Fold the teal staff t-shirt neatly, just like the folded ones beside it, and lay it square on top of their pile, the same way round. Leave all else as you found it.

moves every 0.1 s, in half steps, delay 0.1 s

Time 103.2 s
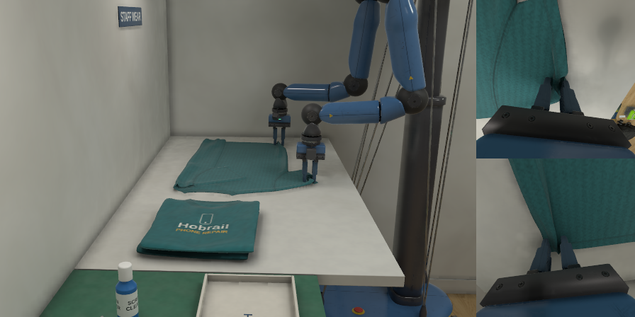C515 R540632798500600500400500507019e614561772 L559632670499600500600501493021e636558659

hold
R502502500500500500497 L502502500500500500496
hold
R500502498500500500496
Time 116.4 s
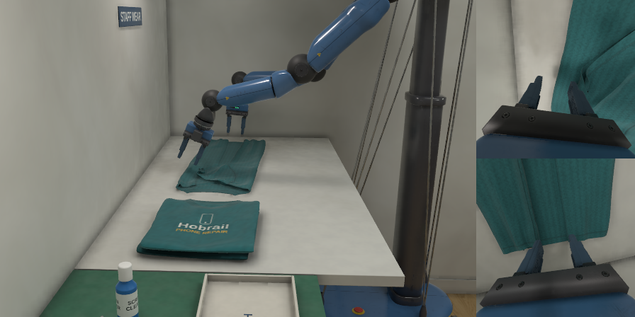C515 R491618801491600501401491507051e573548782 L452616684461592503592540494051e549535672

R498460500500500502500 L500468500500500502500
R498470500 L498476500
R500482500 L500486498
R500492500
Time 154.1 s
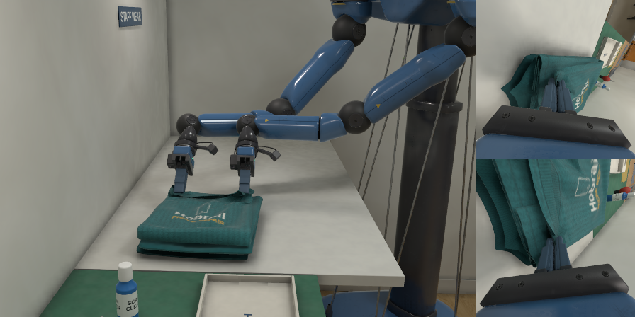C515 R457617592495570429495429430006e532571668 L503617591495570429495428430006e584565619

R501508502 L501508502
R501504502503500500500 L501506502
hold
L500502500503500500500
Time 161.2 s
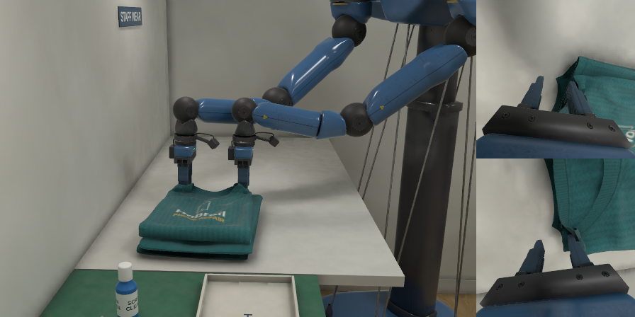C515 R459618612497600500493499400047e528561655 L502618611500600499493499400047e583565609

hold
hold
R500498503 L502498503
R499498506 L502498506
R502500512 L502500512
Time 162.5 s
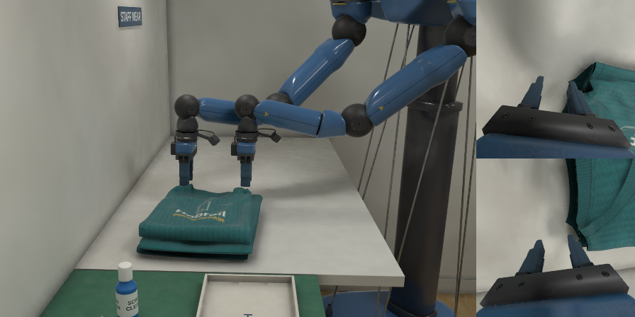C515 R458617621496600499493499400047e530566661 L505617620500600498493498400047e584566613

R495476507496500501500 L515476506494500499500
R496474501494500502500 L513476500494500499500
R494476499494500502500 L510476497494500499500
R494474499496500501500 L512476498494500499500
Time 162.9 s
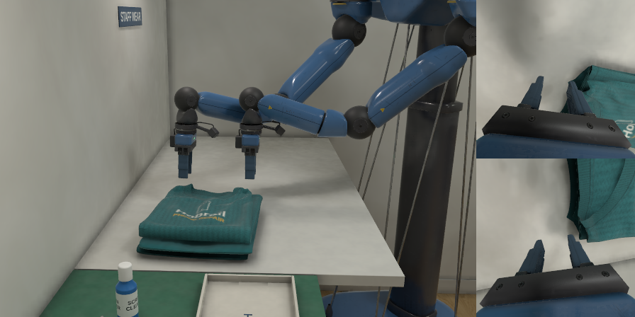C515 R457612623495600495493495400047e530567663 L508611621499600495493494400047e586568615

R496474498496500501500 L512474498496500501500
R499476498496500501500 L509478498496500501500
R500482500496500501500 L507482499
R499486498 L504486499497500500500
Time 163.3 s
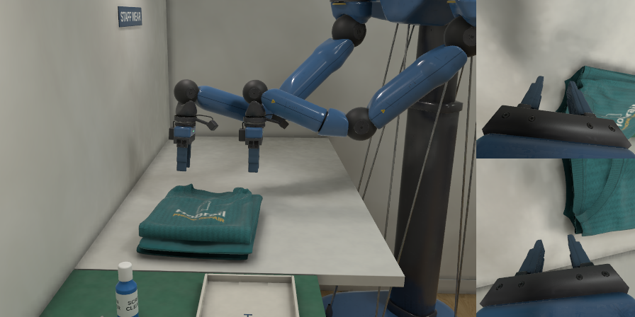C515 R456606623494599492493491401047e529566663 L510606621499600491493491401047e587569616

R500492500 L503492498
L502496499
hold
hold
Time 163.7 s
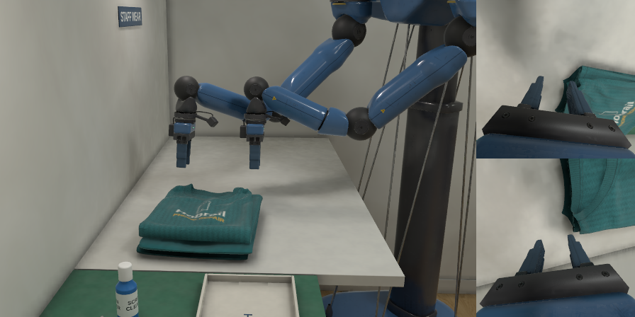C515 R456604623494599490493490401047e529566663 L511604621499599490493490401047e587569616

R503498500498500501540 L502498499500500500540
R505498503498500501540 L503498495500500503540
R511498507500500500540 L508498488501500504540
R516496510501498502540 L515498483502502506540
R523496513501498504540 L520496477502502509540
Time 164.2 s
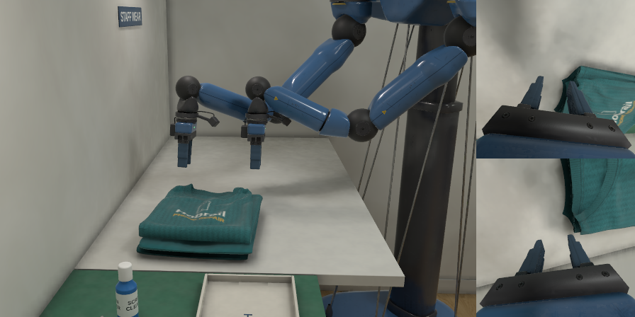C515 R457604623494599490493489401047e530568664 L512604619497599490494490401054e588571615

R528496516501498504534 L523496471502500512500
R535494521501496504500 L528496465503500513500
R540492525501496504500 L530494458501500514500
R544494529501496504500 L531494452502500516500
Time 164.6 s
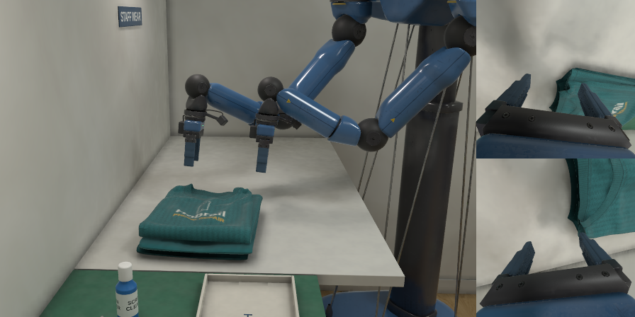C515 R463603627491599490496490401094e535574667 L517603613489599492493491401094e596578612

R545494531501494504500 L531496450502502516500
R537496527501496504500 L532496447502502516500
R518498513 L529496449502500516500
L516498469502500512500
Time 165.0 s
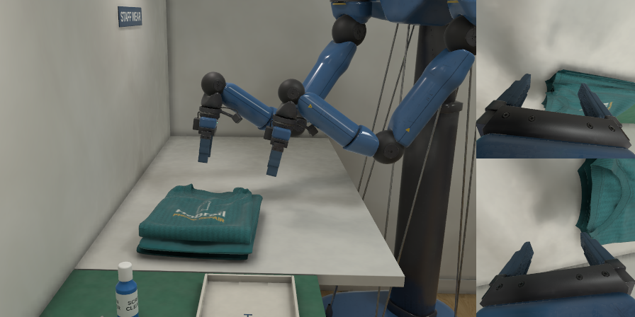C515 R472602633487599490500490401093e543581671 L523602602477597494494492401094e607585606

L505500491
hold
hold
hold
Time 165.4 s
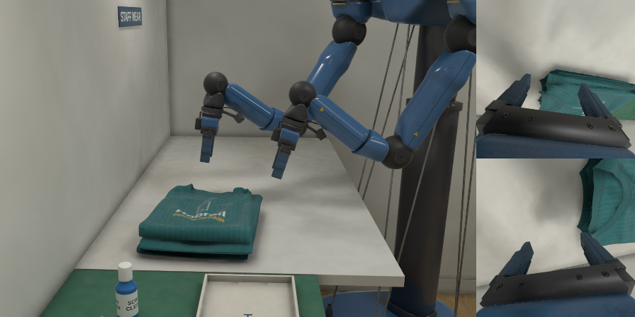C515 R473602634487599490499490400093e544581671 L526602598471596495494493400094e611587605

hold
hold
R502500499
hold
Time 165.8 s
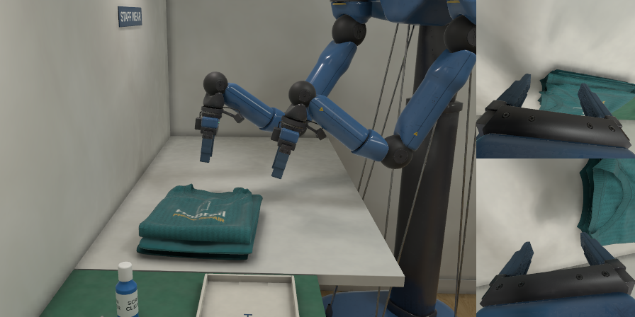C515 R473602634487599490499490400093e544581671 L526602598472596495494493400094e611587605

hold
hold
R502498503 L502500496
R505498506500498503500 L503500490501500502500
R509498508499498506500 L505498481501500504500
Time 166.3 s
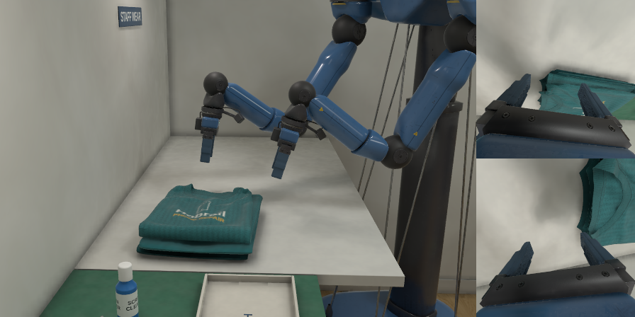C515 R473602634487599490499490400093e544581671 L526602598472596494494493400094e611587604

R513498513498498507500 L510498471501500507500
R519496518497496510500 L515498460500500510500
R523496523497496512500 L515498452502500512500
R524496524497496515500 L517498448501502514500
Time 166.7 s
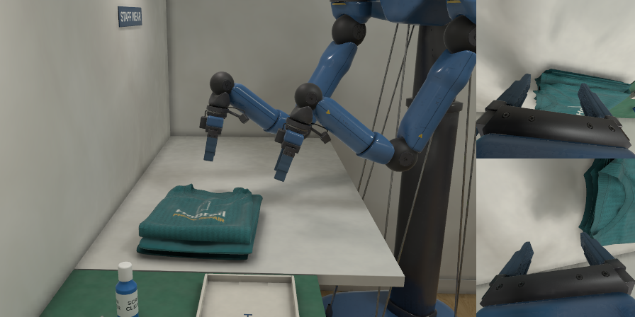C515 R476602637482598489502489401093e548585674 L528602592467594495494493400094e615589602

R524498527497496515500 L518500445501502514500
R524498527497496515500 L518498445501500514500
R526498526497496515500 L518498445501500514500
R526496526497496512500 L518498445501500514500
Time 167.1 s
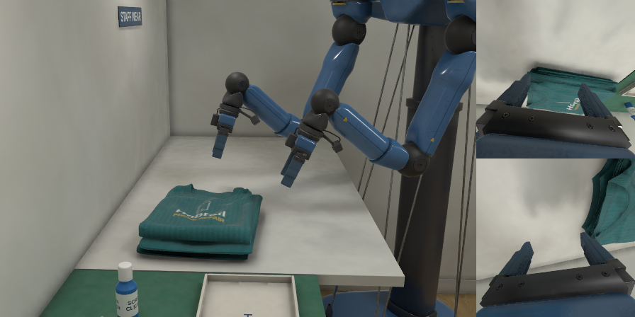C515 R481601642471595485507487401093e558590679 L531602580457590497494494400094e622592599

R526496526497496512500 L518496445501500514500
R523496525497496515500 L517498448503500513500
R523498523497498512500 L514498450503500513500
R519498518497498510500 L513498459500500510500
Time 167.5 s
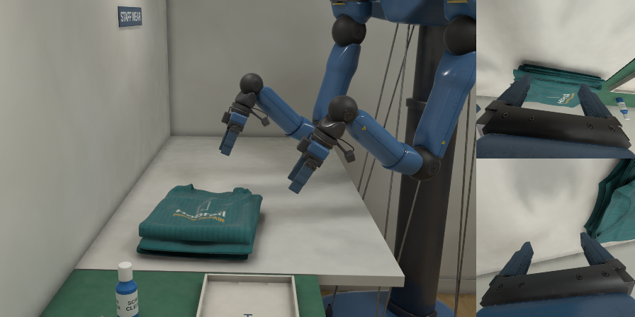C515 R487600648461590482511485402093e568594685 L535601567447585498495495400094e628593596

R514498514497498510500 L509498467499500508500
R510498513 L505498478499500506500
R506500508500498503500 L504500486501500504500
L502500493501500502500
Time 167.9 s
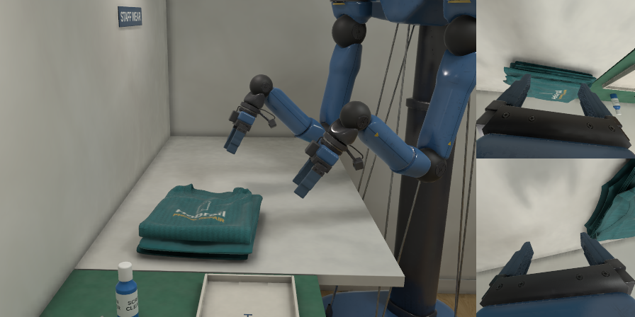C515 R490600651456587480514484402093e575596688 L537601560442581499495495400094e631594595

hold
hold
hold
hold
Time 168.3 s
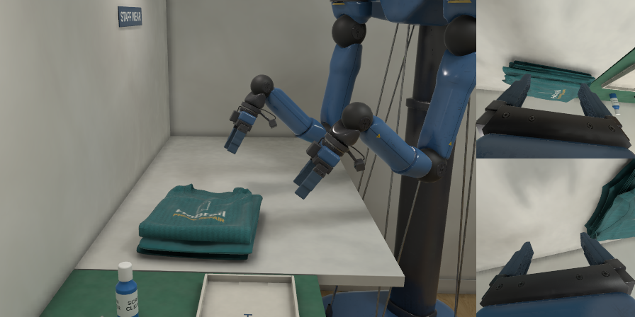C515 R490600652455587479515484402093e576596689 L538601559441581499495495400094e631594594

hold
hold
hold
hold
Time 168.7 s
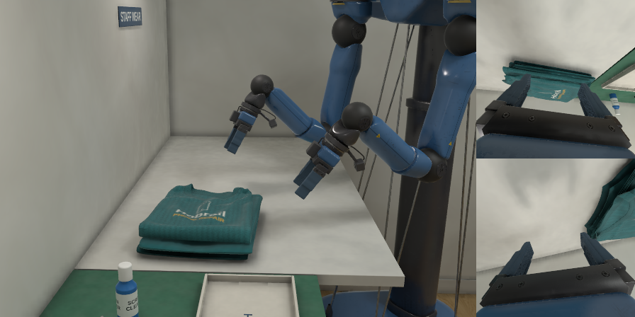C515 R490600652455587480514484402093e576596689 L538601559441581499495495400094e631594594

hold
hold
hold
hold
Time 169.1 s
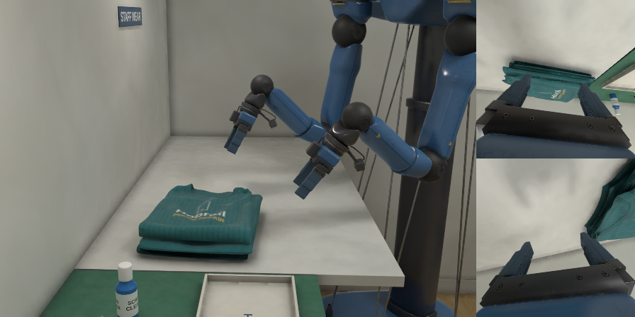C515 R490600652456587480514484402093e576596689 L538601559441581499495495400094e631594594

done
